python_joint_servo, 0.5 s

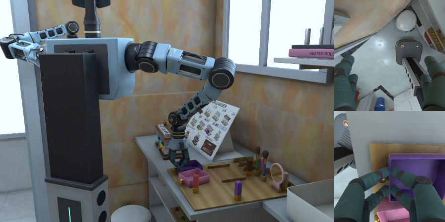R joints 47 79 -109 127 -143 52 -60, 220 -298 44, 0 0 -100, 62 -78 0, 0, tips 18 -5 130, 19 7 131, -19 6 131, -19 -6 131. L joints 147 82 -122 122 110 -107 131, 353 335 451, 0 0 -100, 0 -100 0, 112, tips 19 66 131, 19 -66 131, -19 -66 131, -19 66 131. Torso joints 862. Base. Camera -952 -696 568, 91 35 -21, 36 -93 -1
right.servo_j([0.819, 1.387, -1.896, 2.218, -2.490, 0.904, -1.048])
right.gripper.move(0.000)
right.move_thumb(0.018, -0.005, 0.130)
right.move_index(0.019, 0.007, 0.131)
right.move_middle(-0.019, 0.006, 0.131)
right.move_ring(-0.019, -0.006, 0.131)
left.servo_j([2.570, 1.429, -2.132, 2.132, 1.915, -1.866, 2.287])
left.gripper.move(0.112)
left.move_thumb(0.019, 0.066, 0.131)
left.move_index(0.019, -0.066, 0.131)
left.move_middle(-0.019, -0.066, 0.131)
left.move_ring(-0.019, 0.066, 0.131)
torso.move(0.862)
base.move(0.000, 0.000, 0.000)

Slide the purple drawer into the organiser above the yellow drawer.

right.servo_j([0.833, 1.218, -1.835, 2.310, -2.489, 1.120, -0.873])
right.move_thumb(0.018, 0.022, 0.111)
right.move_index(0.019, -0.032, 0.098)
right.move_middle(-0.019, -0.034, 0.096)
right.move_ring(-0.019, 0.032, 0.098)
left.servo_j([2.569, 1.428, -2.132, 2.130, 1.914, -1.865, 2.285])
